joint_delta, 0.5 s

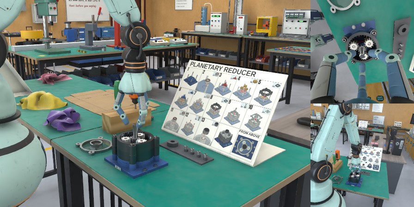R joints 19 23 128 4 26 21, 355 -125 139, -1 1 -100, 73 -69 -1, 36, tips 0 -26 146, 23 13 147, -23 13 146. Torso joints 319. Base. Camera -205 -858 452, 63 73 -27, 75 -66 0

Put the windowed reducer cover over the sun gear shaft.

R500489499498513502510t500491503i508505502m492504502 B500500500
